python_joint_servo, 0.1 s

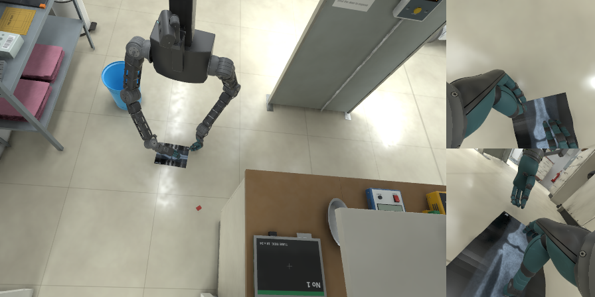R joints 20 14 -65 50 93 -37 -97, 342 -7 15, -1 12 -99, -5 99 12, 96, tips 16 -21 118, 21 114 119, 4 115 120, -12 115 117. L joints -26 17 -24 94 6 -47 141, 278 140 58, 43 -65 -62, 16 -62 77, 3, tips 15 -38 124, 21 -56 125, 4 -55 125, -13 -56 122. Torso joints 20. Base. Camera 1106 244 1910, -43 6 -90, -16 98 15
right.servo_j([0.354, 0.237, -1.139, 0.879, 1.629, -0.651, -1.685])
right.gripper.move(0.096)
right.move_thumb(0.016, -0.021, 0.118)
right.move_index(0.021, 0.114, 0.119)
right.move_middle(0.004, 0.115, 0.120)
right.move_ring(-0.012, 0.115, 0.117)
left.servo_j([-0.451, 0.304, -0.423, 1.647, 0.098, -0.820, 2.466])
left.gripper.move(0.003)
left.move_thumb(0.015, -0.038, 0.124)
left.move_index(0.021, -0.056, 0.125)
left.move_middle(0.004, -0.055, 0.125)
left.move_ring(-0.013, -0.056, 0.122)
torso.move(0.020)
base.move(0.000, 0.000, 0.000)

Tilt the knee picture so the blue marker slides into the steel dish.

right.servo_j([0.352, 0.236, -1.137, 0.878, 1.632, -0.652, -1.689])
right.move_index(0.021, 0.115, 0.119)
left.servo_j([-0.447, 0.301, -0.424, 1.634, 0.098, -0.812, 2.464])
left.move_thumb(0.015, -0.038, 0.125)
left.move_index(0.021, -0.056, 0.126)
left.move_middle(0.004, -0.056, 0.125)
